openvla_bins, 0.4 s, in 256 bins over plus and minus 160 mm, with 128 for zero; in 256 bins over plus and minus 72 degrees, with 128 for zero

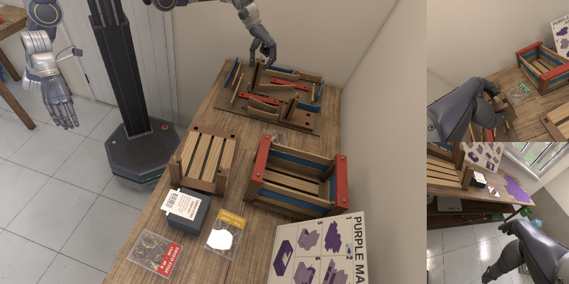R -498 -103 848, -7 62 78, 43 73 -54, 96, tips 15 -12 123, 21 106 124, 4 106 125, -13 107 122, -28 104 102. L 175 -292 904, -13 79 60, -96 -25 12, 28, tips 15 -24 124, 24 -67 125, 7 -67 125, -11 -43 56, -22 -42 51. Base. Camera 826, 6 -62 -78

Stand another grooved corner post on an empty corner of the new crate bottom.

128 128 128 128 128 128 255 128 128 128 128 128 128 128 128 128 128 128 128 128 128 128 42 147 107 128 127 126 36 128 128 128 128 128 128 128 128 128 128 128 128 128 128 128 128 128 128
